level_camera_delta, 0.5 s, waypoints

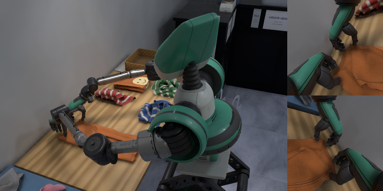R -379 941 1225, 1 100 0, -98 1 -20, 34, tips 15 23 124, 21 72 125, 4 72 125, -13 71 122, -28 73 109. L -429 941 1124, -1 100 0, 49 0 -87, 34, tips 15 -22 124, 21 -72 125, 4 -72 125, -13 -72 122, -27 -74 110. Base. Camera 978, -1 55 84, 100 3 0

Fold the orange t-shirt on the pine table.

R500516499500500500501t500499500i500500500m500500500r500500500l500500500 L503516499500500500501t500499500i500500500m500500500l500501500 B500500500
